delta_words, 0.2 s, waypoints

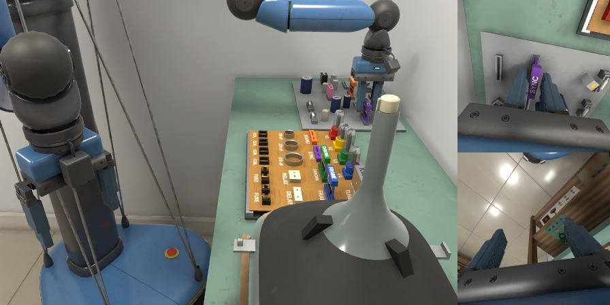R -221 360 438, 0 100 0, 66 0 75, 94. L 355 416 949, 0 100 1, -100 0 6, 25. Base. Camera 1221, -1 51 86, 100 2 0

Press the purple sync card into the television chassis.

R right 0 L right 0 tipaway 0 close 25 B500500500
